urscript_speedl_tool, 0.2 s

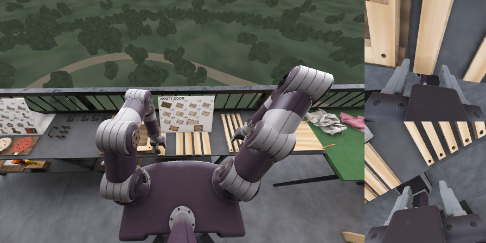R 349 715 301, 0 100 1, 95 0 -31, 53. L -162 847 318, 0 100 -1, 100 0 1, 59. Base. Camera 910, 0 85 53, 100 0 0

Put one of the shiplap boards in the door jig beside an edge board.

speedl(in_tool([0.000, 0.000, 0.000, 0.00, 0.00, 0.00]), a=5) # right
rq_move(111) # right
speedl(in_tool([0.001, -0.001, 0.118, 0.00, 0.00, 0.00]), a=5) # left
rq_move(95) # left
set_base([0.000, 0.000, 0.00])
